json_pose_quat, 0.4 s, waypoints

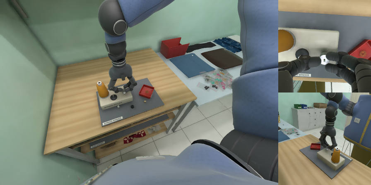R 525 -24 93, 0 0 -100, 13 -99 0, 9, tips 0 -19 159, 15 12 161, -15 12 160. Camera 129 -21 545, 61 -14 -78, -23 -97 0
{"arm": {"position": [0.525, -0.024, 0.093], "rotation": [0.000, 0.998, 0.067, 0.002], "gripper": 0.009, "thumb": [0.000, -0.019, 0.159], "index": [0.015, 0.012, 0.161], "middle": [-0.015, 0.012, 0.160]}}

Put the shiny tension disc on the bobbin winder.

{"arm": {"position": [0.525, -0.025, 0.083], "gripper": 0.000, "thumb": [0.000, -0.016, 0.157], "index": [0.015, 0.009, 0.159], "middle": [-0.015, 0.009, 0.159]}}
